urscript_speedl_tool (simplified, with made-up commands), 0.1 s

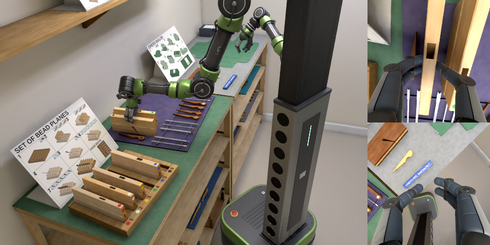R 301 753 1884, -16 94 30, 89 0 46, 22, tips 0 -20 146, 12 19 147, -12 19 147. L -331 878 1382, -21 98 3, 31 4 95, 19, tips 0 19 144, 12 -17 146, -12 -17 146. Base. Camera 972, -4 55 83, 100 8 0

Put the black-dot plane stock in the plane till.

right: speedl(in_tool([0.000, 0.000, 0.000, 0.00, 0.00, 0.00]), a=5)
right: rq_move(210)
right: set_thumb([0.000, 0.000, 0.000])
right: set_index([0.000, 0.000, 0.000])
right: set_middle([0.000, 0.000, 0.000])
left: speedl(in_tool([0.044, -0.006, -0.198, 0.00, 0.00, 0.00]), a=5)
left: rq_move(246)
left: set_thumb([0.000, 0.000, 0.000])
left: set_index([0.000, 0.000, 0.000])
left: set_middle([0.000, 0.000, 0.000])
set_base([0.000, 0.000, 0.00])
